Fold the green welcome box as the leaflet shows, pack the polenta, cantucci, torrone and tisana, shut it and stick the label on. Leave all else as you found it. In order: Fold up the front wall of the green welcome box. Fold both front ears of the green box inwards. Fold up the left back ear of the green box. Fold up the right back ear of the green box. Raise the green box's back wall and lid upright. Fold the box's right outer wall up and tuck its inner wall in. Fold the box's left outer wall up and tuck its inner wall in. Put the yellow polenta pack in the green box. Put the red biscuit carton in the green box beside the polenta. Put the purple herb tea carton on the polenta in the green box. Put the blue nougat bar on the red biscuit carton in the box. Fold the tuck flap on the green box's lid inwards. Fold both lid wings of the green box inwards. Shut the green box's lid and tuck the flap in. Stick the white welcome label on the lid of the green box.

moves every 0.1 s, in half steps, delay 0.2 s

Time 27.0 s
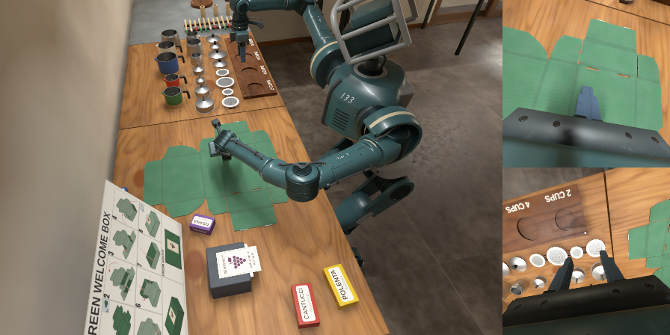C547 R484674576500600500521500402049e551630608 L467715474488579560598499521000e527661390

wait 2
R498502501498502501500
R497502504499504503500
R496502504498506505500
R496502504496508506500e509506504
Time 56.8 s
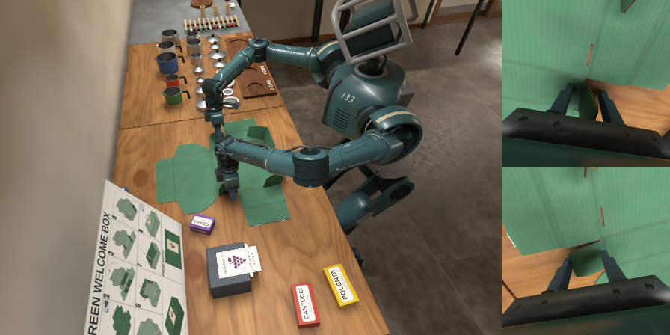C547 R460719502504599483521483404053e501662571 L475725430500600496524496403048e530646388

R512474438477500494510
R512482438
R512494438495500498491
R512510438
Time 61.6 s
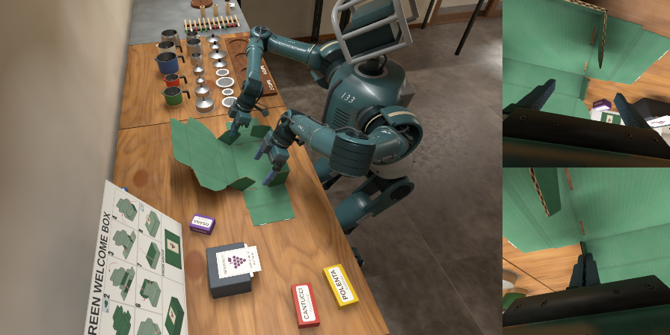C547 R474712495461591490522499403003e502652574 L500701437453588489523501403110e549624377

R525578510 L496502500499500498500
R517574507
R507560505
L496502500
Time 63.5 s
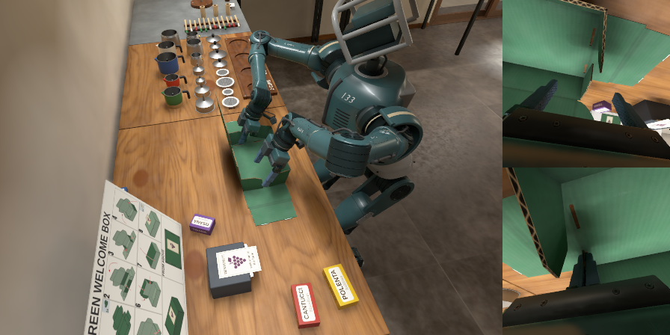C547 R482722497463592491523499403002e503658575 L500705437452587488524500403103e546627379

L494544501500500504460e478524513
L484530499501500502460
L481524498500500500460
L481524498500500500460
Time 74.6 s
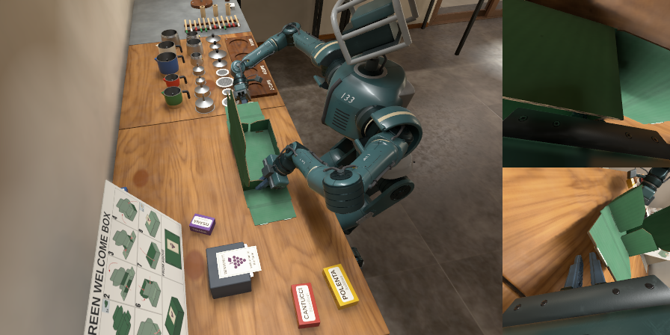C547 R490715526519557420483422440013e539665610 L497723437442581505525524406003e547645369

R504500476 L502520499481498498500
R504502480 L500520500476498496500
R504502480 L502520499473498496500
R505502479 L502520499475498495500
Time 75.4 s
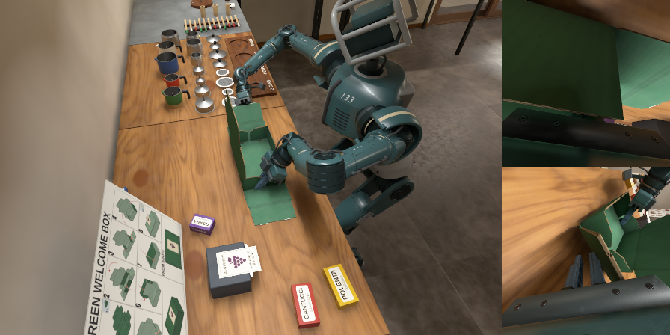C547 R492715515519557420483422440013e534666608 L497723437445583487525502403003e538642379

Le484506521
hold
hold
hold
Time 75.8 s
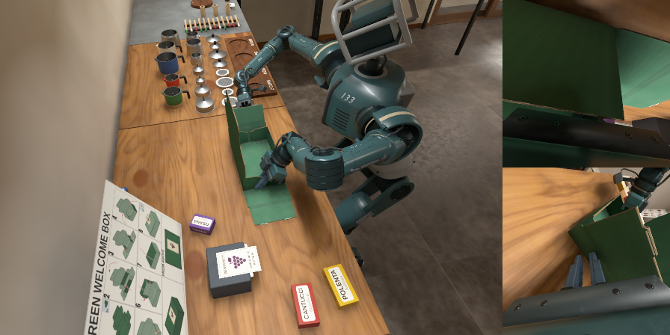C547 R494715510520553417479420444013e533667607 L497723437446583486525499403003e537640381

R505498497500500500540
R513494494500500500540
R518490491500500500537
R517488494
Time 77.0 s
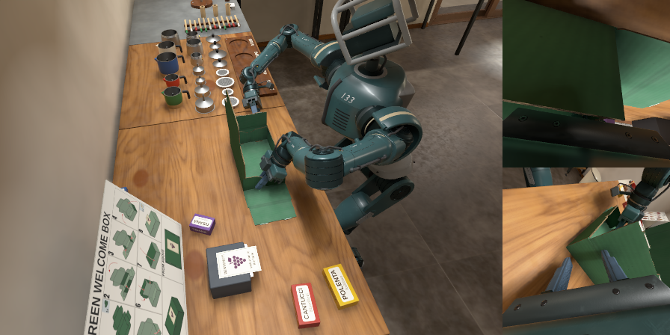C547 R501709507520553418479420443055e536666609 L497723437446583485525499403003e537640381

R495494471504496504500e473490487
R496498478509496509500e479492488
R500502482516492514500
R503504483523488520500
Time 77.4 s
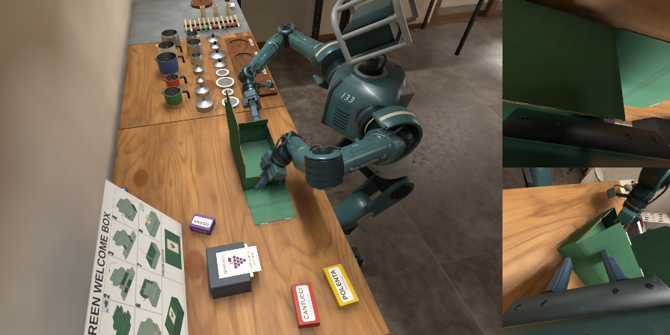C547 R500706503520556420482421441054e533664607 L497723437446583485525499403003e537640381

R506506486526484521500 L503526496
R507506487527484518500
R508508489529482517500
R508510489531482513500
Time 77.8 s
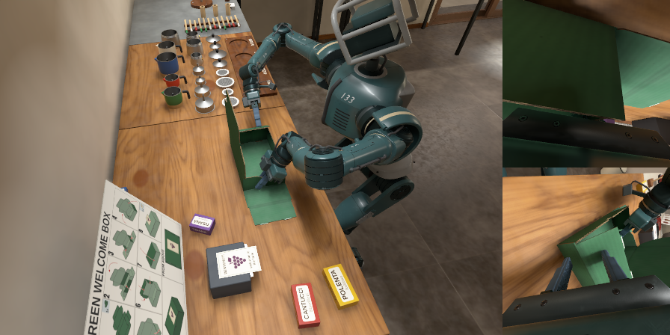C547 R501706500517571432499431428055e528662604 L497723437446583485525499403003e537640381

R506514490533484508500
R503518492535486503500
R501522493535488494500e446476442
R499524494536490487500
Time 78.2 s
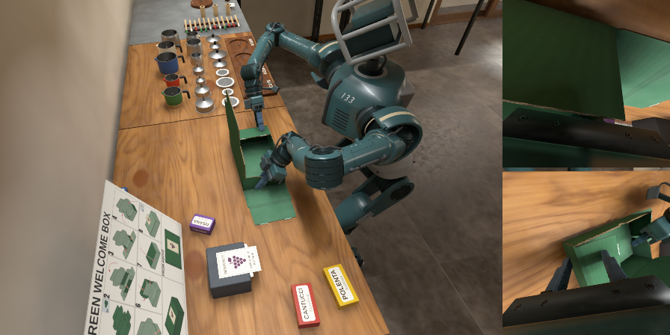C547 R503708498518586452513449415055e519658597 L497723437446583485525499403003e537640381

R500526496534492483500
R499528498533494481500
R499528498531494482500
R499528498532492484500
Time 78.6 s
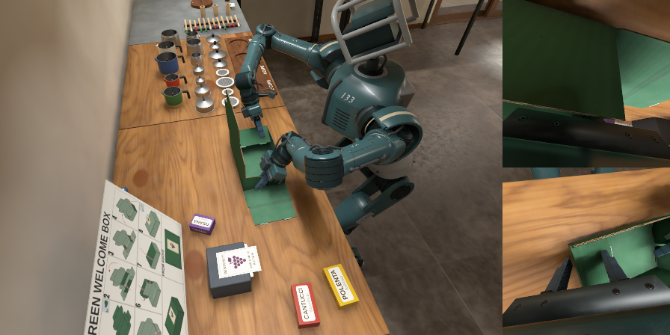C547 R503712497529593476516470406055e508654584 L497723437446583485525499403003e537640382

R500526500530492487500
R500522500524492490500
R500514500515496495500
hold
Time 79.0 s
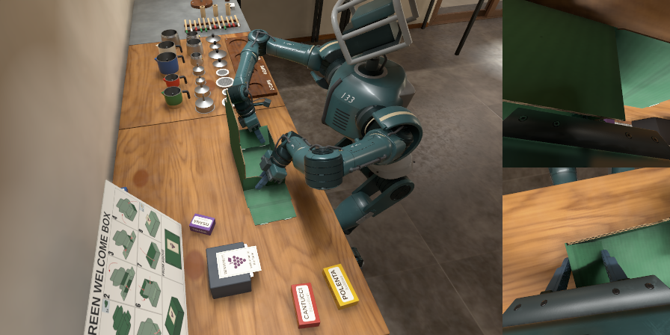C547 R503717497540592498519489402055e501654570 L497723437446583485525499403003e537640382

R498504501
hold
R498504501500498500460
R498504505504498498460
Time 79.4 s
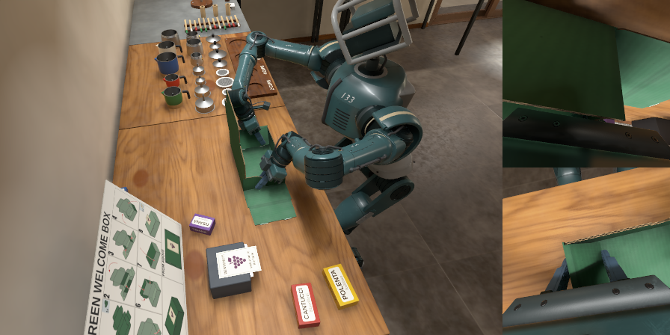C547 R503718497541591503520493402055e499655567 L497723437446583485525499403003e537640381

R497506508505498497460
R497508508504498496490
R498508505504498496490
R497508508505498497490
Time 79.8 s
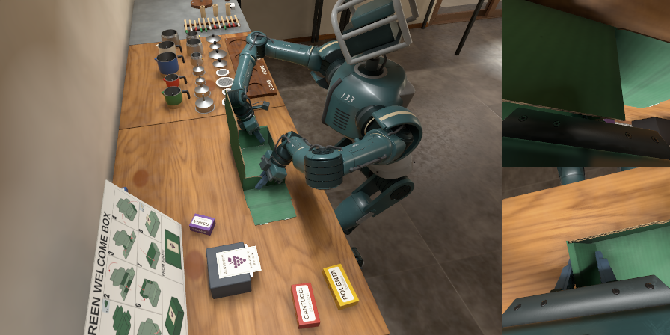C547 R503719499542591506522496402030e499655566 L497723437446583485525499403003e537640381

R495506512504498500467
R495504512
R496504513505498502500
R495506512
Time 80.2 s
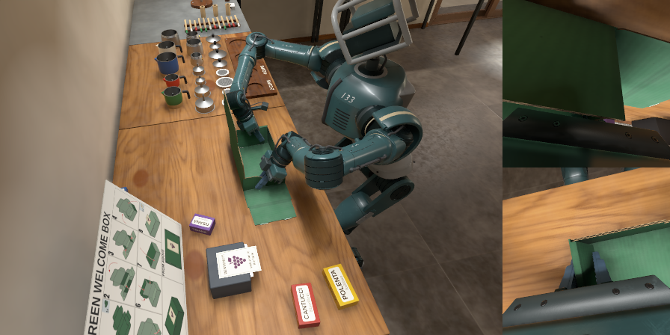C547 R503719500544590508523497403024e499655566 L497723437446583485525499403003e537640381

hold
hold
hold
hold
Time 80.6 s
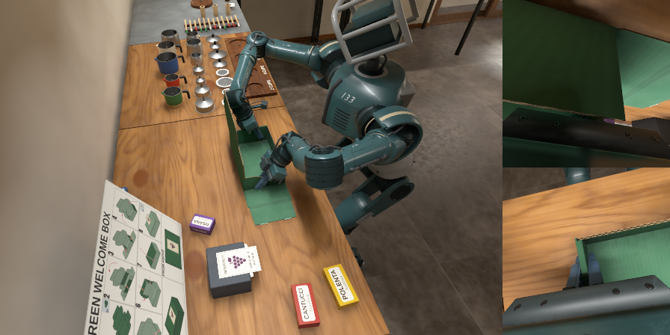C547 R502719502543590509523499403009e499655567 L497723437446583485525499403003e537640382

R498514501
R498520501500500500510e499502498
R498528501e498506496
R498536501e497512495
R499524498500498500500
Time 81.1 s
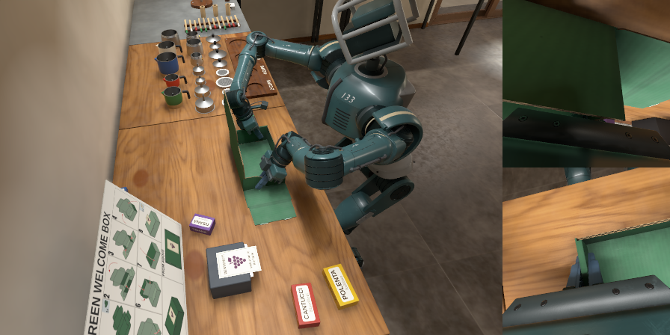C547 R502719502543590510523500403009e499654566 L497723437446583485525499403003e536640382

R500526500502498499491
R501526502
R503520501
R505510502504498489497
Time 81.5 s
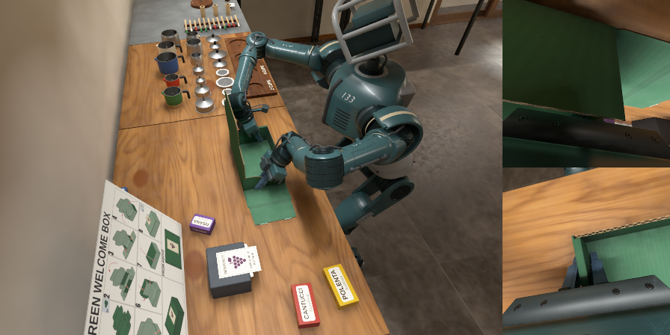C547 R502723502540591509523500403014e499655566 L497723437446583485525499403003e536640382

R505498502
R505496502504498489495
hold
hold
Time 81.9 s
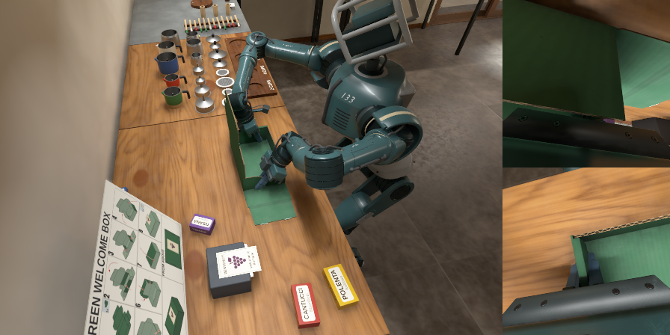C547 R501723502538592509523500403009e499655567 L497723437446583485525499403003e537640381

L502520495493498499540
L504514494495498498540
L505506493498498492540
L505500497503500483540
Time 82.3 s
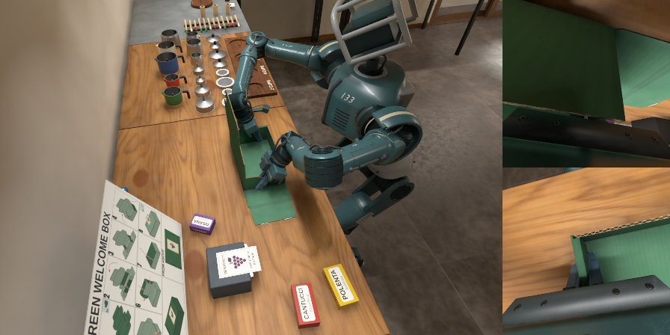C547 R502723502539592509523500403009e499655567 L497723437447583484526497403011e536640382

L510492497510502466500
L513482500515504454500
L515476508515504459500
L517478521511502468500
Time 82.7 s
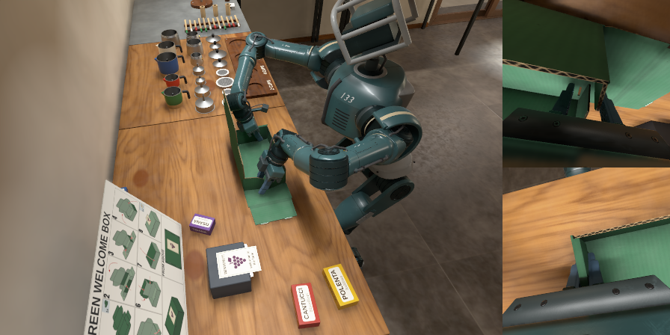C547 R502722502541591510523500403009e499655566 L499722436464593489525498403048e539638379

L524482535507500474500
L528488547504500478500
L529492553505500479500
L528496555504500480500
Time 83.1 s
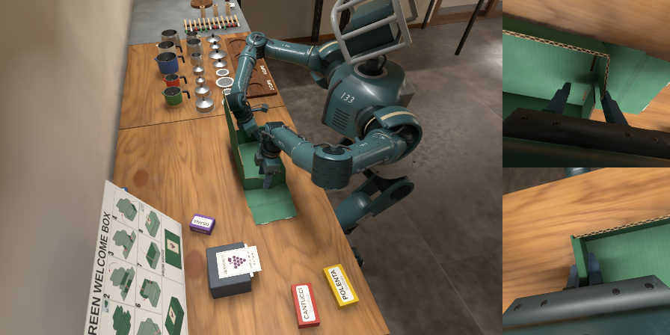C547 R502722502541591510523500403009e499655566 L504717442487599497523500403056e540636379

L528500555503500487500
L529502553e478492540
L532502542
L533502526
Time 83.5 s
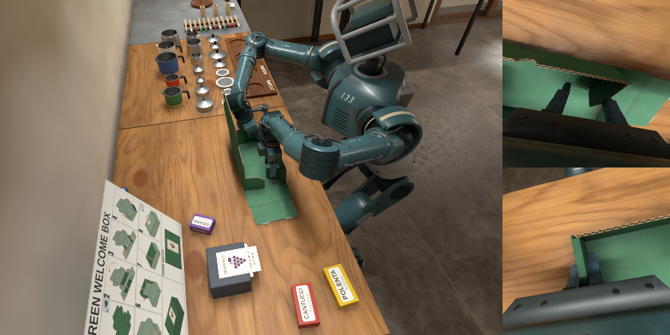C547 R502722502541591510523500403009e499655566 L510716454498600499523500403056e534637386

L521502512
hold
hold
L500502500
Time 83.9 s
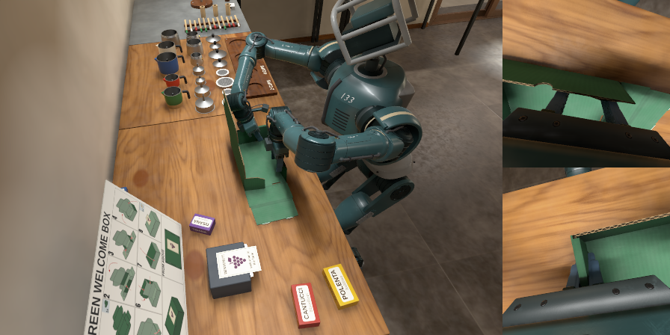C547 R502722502541591510524500403009e499655566 L515716459498600499523500403056e532635391

L497500499500498500460
L487484491501496497460
L472464480501496497460
L473444464501498497466
L481436449504498500500
L503452434513500503500
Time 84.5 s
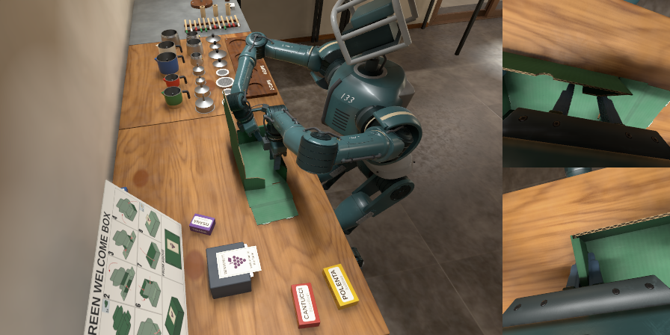C547 R502722502541591510524500403009e499655566 L513713457499600500525500403039e534634389

L521474422521500505500e589514402
L531488415525500505500
L534492416525500505500
L534494416525500505500
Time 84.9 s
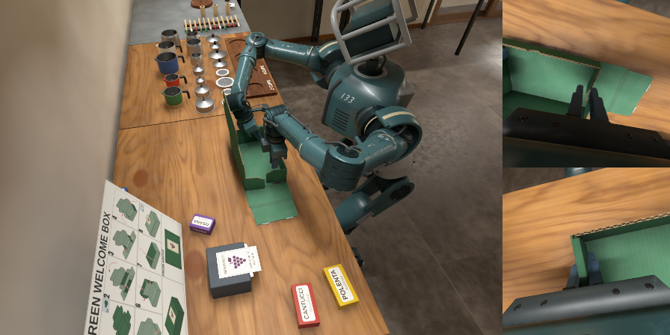C547 R502722502541591510524500403009e499655566 L513702443497600509525509404014e548634372

L532494417528500506500
L530498418532496506500
L527502419537494506500
L521504427538494505500
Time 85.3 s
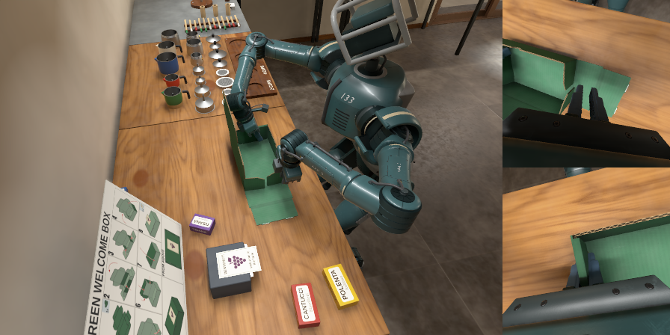C547 R502722502541591510524500403009e499655566 L520701424492595529524530408014e576646354

R500504500500500496500 L516506438536492504500
R501504502492500493500 L514510444534488501500
R501504502484500490500 L515518445536484496500
R499504503479500488500 L512534456538482492500
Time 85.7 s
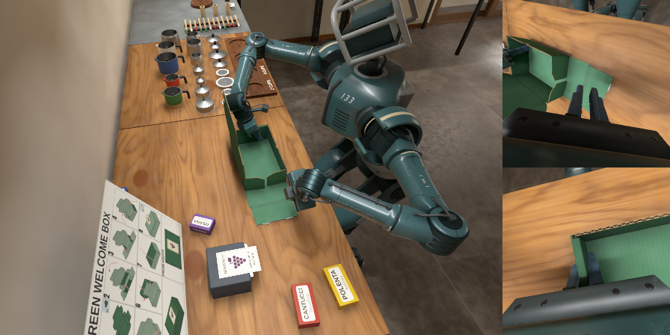C547 R502722502541591510524500403009e499655566 L525701410487585551526553419014e602659350

R499504503477500489500 L510548470538482490500
R501504502479500490500 L505552488531486491500
R501504502484500490500 L500546504525490492500
R501504502490500494500 L491532536513494496500
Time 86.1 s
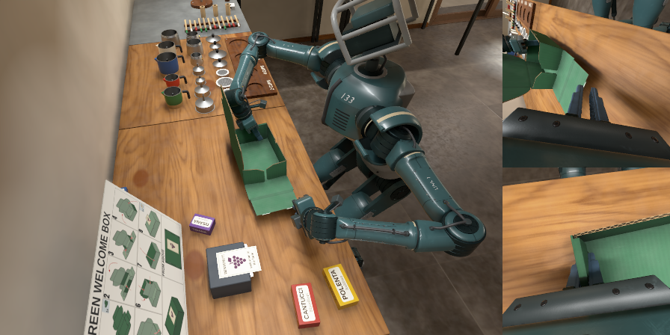C547 R502722502545589496524484404009e502658573 L529708399481566573538573443014e613664352

L483518564
L479512580500500500500
L481516579
L483520569
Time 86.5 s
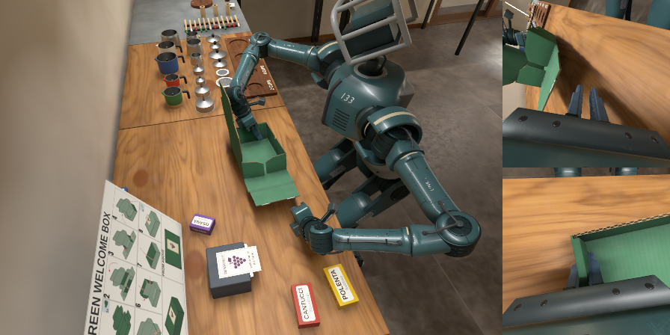C547 R502722502546588489523476406009e503660577 L527715406479557579543578454014e609663351

R500504500503500496500 L486520556
R502504499517500498500 L491514536
R503504496530500501500e477478449 L496506518
R504504491532502502500 L497502513e487496497
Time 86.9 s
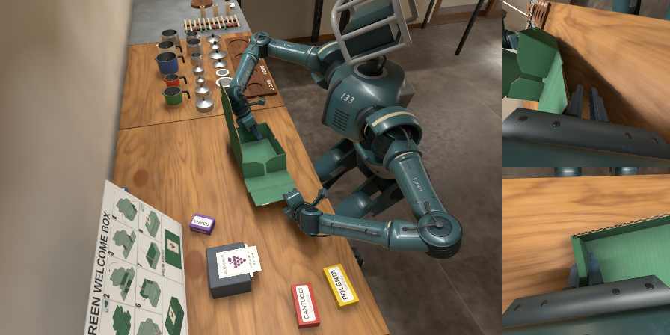C547 R502722503546588490523477406009e503660576 L523719421480558579543578454013e599662350

R504504494528502502500 L499498512e491494500
R503508496520502499500 L495486521502500499500e488494499
R502514499513502498500 L493478530504498498500e486496498
R503516501510502497500 L490478538508498498500e482496500
